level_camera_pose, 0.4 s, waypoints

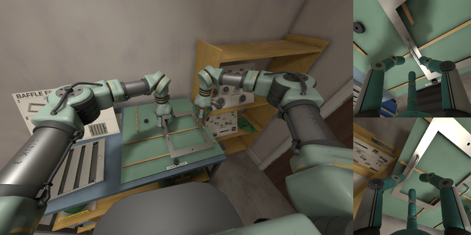R 140 464 506, 0 100 0, -96 0 -28, 37, tips 0 -27 147, 23 13 147, -23 13 146. L -68 463 446, 0 100 0, 96 0 28, 37, tips 0 26 147, 23 -13 146, -23 -14 147. Base. Camera 1431, 0 69 73, 100 0 0
R535616377500600500404500472037t500500500i500500500m500500500 L483616361500600500596500528037t500500500i500500500m500500500 B500500500

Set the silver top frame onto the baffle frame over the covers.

R536630376499600500404499471038 L484630361500600500596500528037t500499500
